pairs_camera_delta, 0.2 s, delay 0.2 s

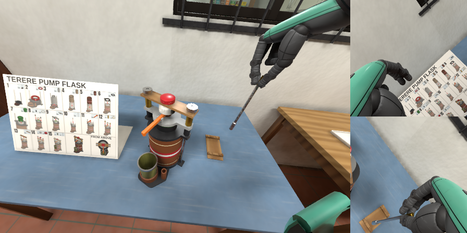R 195 -83 267, -4 76 64, -28 -63 73, 0, tips 15 39 125, 23 52 125, 6 56 126, -10 41 60, -21 40 55. L -452 -94 52, 3 50 87, -30 83 -47, 72, tips 15 -3 125, 24 -90 125, 6 -90 125, -10 -41 66, -22 -39 60. Base. Head -19 27. Camera 468, 8 -76 -64

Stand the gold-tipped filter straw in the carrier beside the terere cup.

R: position x=-54 y=-1 z=-37 rotation rx=-3.1 ry=+19.6 rz=+15.3 thumb thumb_x=-2 thumb_y=+4 thumb_z=-1 index index_x=+0 index_y=+0 index_z=+0 middle middle_x=+1 middle_y=-3 middle_z=-1 ring ring_x=+0 ring_y=+0 ring_z=+1 little little_x=+0 little_y=+0 little_z=+0 | L: position x=+0 y=+0 z=+0 thumb thumb_x=+0 thumb_y=+0 thumb_z=+0 index index_x=+0 index_y=+0 index_z=+0 middle middle_x=+0 middle_y=+1 middle_z=+0 ring ring_x=+0 ring_y=+0 ring_z=+0 little little_x=+0 little_y=+0 little_z=+0 | base forward=+0 left=+0 turn_left=+0.0
